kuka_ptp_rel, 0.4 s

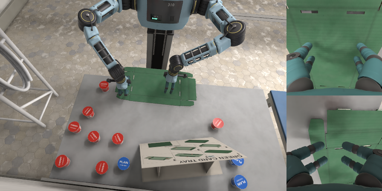R joints 95 40 -119 88 -73 66 40, 476 -192 892, -16 12 -98, -99 -2 16, 33, tips 19 -27 114, 19 23 112, -19 23 113, -19 -23 112. L joints 97 29 -121 107 -89 59 75, 409 81 889, -3 -6 -100, 100 0 -3, 99, tips 19 58 131, 19 -58 131, -19 -58 131, -19 58 131. Torso joints 747. Base. Camera 1021 -24 1799, -49 -5 -87, -11 99 1

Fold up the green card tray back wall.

R: PTP_REL {A1 -4.37, A2 -15.02, A3 2.21, A4 -17.51, A5 3.84, A6 6.80, A7 -1.56}
R: GRIP(40.5)
R: SET_thumb({thumb_x 0.0, thumb_y 0.6, thumb_z -1.1})
R: SET_index({index_x 0.0, index_y 0.4, index_z -0.3})
R: SET_middle({middle_x 0.0, middle_y -0.6, middle_z -1.3})
R: SET_ring({ring_x 0.0, ring_y -0.4, ring_z -0.3})
L: PTP_REL {A1 -2.98, A2 -12.65, A3 2.00, A4 -6.32, A5 -1.13, A6 2.22, A7 7.77}
L: GRIP(100.2)
